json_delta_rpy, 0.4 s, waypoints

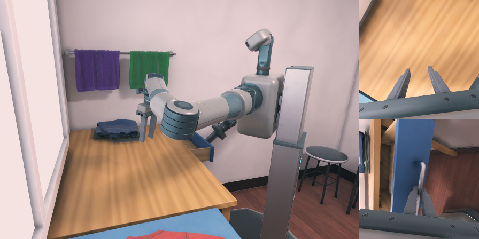R 468 -263 669, 50 62 -60, -38 -47 -80, 12. L 426 456 948, 18 0 -98, 0 -100 0, 52. Base. Camera -229 1247 1335, 50 -82 -28, -85 -53 3

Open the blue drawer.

{"right": {"position": {"x": -9.5, "y": -16.0, "z": -1.4}, "rotation": {"roll": -0.3, "pitch": 0.6, "yaw": -0.6}, "grip": 0.01}, "left": {"position": {"x": -0.3, "y": -0.4, "z": 0.4}, "rotation": {"roll": 0.1, "pitch": 0.0, "yaw": 0.0}}, "base": {"forward": 0.1, "left": 0.0, "turn_left": 0.0}}
